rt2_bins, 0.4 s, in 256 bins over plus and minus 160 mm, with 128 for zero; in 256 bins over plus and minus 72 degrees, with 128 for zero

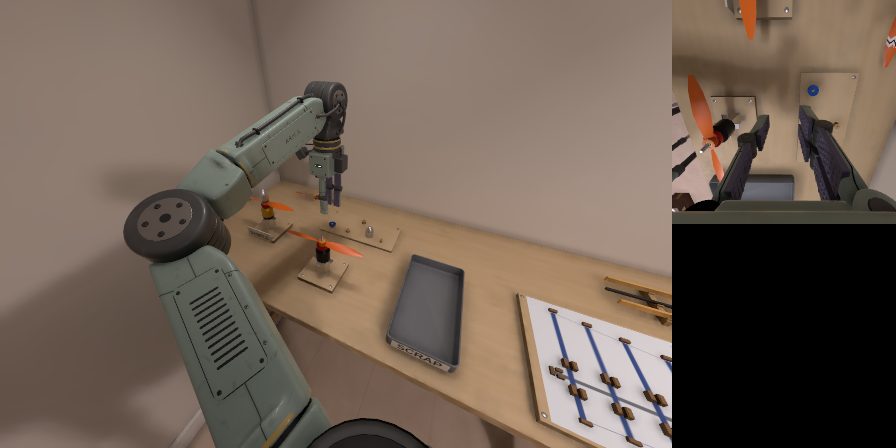R 723 210 138, -1 -1 -100, 99 -15 -1, 37. Base. Head 18 37. Camera 238 27 462, 75 25 -61, 32 -95 0

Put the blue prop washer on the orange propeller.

0 168 137 88 128 128 128 176 128 128 128 128 128
